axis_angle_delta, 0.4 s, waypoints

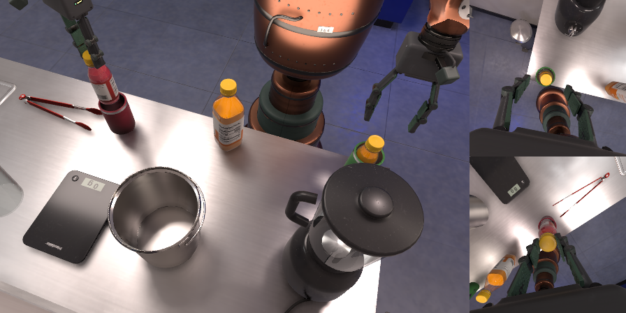R 578 -452 274, 0 0 -100, -34 -94 0, 39. L 506 255 247, 18 0 -98, 0 -100 0, 85. Camera 1051 61 807, -50 -15 -85, -32 95 2

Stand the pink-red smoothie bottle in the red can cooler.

right position: -0.3 0.2 -6.0; rotation: 0.53 -0.10 0.84 0.6; gripper: 2.5
left position: 0.0 0.0 0.0; rotation: -0.29 -0.95 0.15 0.1
